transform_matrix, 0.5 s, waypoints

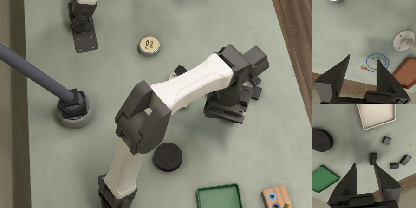R 360 -120 95, 0 1 -100, 53 85 1, 46. L 398 294 122, -2 -1 -100, -4 100 -1, 75. Camera 177 -701 1324, 3 45 -89, 97 -21 -7
right matrix: -0.847 0.531 0.001 0.360 0.531 0.847 0.009 -0.120 0.004 0.009 -1.000 0.095; gripper: 0.046
left matrix: -0.999 -0.036 -0.023 0.398 -0.035 0.999 -0.009 0.294 0.023 -0.008 -1.000 0.122; gripper: 0.075

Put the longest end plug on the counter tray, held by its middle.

right matrix: -0.712 0.702 -0.010 0.407 0.702 0.712 -0.002 -0.119 0.006 -0.009 -1.000 0.045
